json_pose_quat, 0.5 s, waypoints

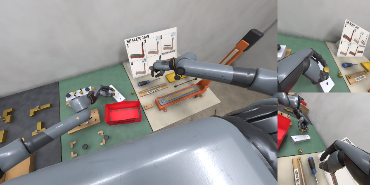R 506 -246 176, 14 14 -98, 67 71 20, 0, tips 17 37 124, 24 56 125, 6 44 75, -13 40 67. L 506 52 94, -8 -83 -55, -98 -4 20, 7, tips 16 -30 123, 25 -61 125, 6 -45 63, -14 -43 57. Base. Camera 114 -19 718, 48 -14 -87, -28 -96 0
{"right": {"position": [0.506, -0.246, 0.176], "rotation": [0.039, 0.367, 0.925, 0.091], "gripper": 0.000, "thumb": [0.017, 0.037, 0.124], "index": [0.024, 0.056, 0.125], "middle": [0.006, 0.044, 0.075], "ring": [-0.013, 0.040, 0.067]}, "left": {"position": [0.506, 0.052, 0.094], "rotation": [0.386, 0.665, -0.576, 0.277], "gripper": 0.007, "thumb": [0.016, -0.030, 0.123], "index": [0.025, -0.061, 0.125], "middle": [0.006, -0.045, 0.063], "ring": [-0.014, -0.043, 0.057]}, "base": [0.000, 0.000, 0.000]}

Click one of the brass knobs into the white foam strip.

{"left": {"position": [0.506, 0.051, 0.068], "rotation": [0.385, 0.666, -0.575, 0.278], "gripper": 0.000, "thumb": [0.018, -0.034, 0.123], "index": [0.024, -0.056, 0.123], "middle": [0.006, -0.044, 0.067], "ring": [-0.013, -0.042, 0.059]}}
